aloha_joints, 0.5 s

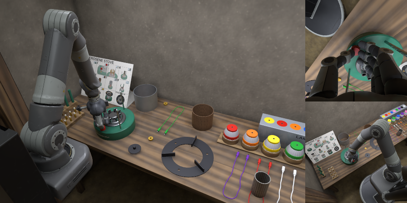R joints -7 33 16 126 -29 26 -6, 459 153 900, 1 1 -100, 77 64 1, 8, tips 0 -16 175, 30 15 178, 0 16 178, -30 14 178. Torso joints 835. Base. Camera -260 -648 1764, 69 43 -58, 47 -88 -8
[-0.122, 0.583, 0.271, 2.193, -0.504, 0.459, -0.102, 0.05, 0.000, -0.016, 0.175, 0.030, 0.015, 0.178, 0.000, 0.016, 0.178, -0.030, 0.014, 0.178, 0.835, 0.000, 0.000, 0.000]

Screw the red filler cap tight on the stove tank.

[-0.369, 0.572, -0.003, 2.193, -0.129, 0.428, 0.713, 0.04, 0.000, -0.020, 0.177, 0.030, 0.015, 0.178, 0.000, 0.011, 0.177, -0.030, 0.015, 0.178, 0.835, 0.000, 0.000, 0.000]
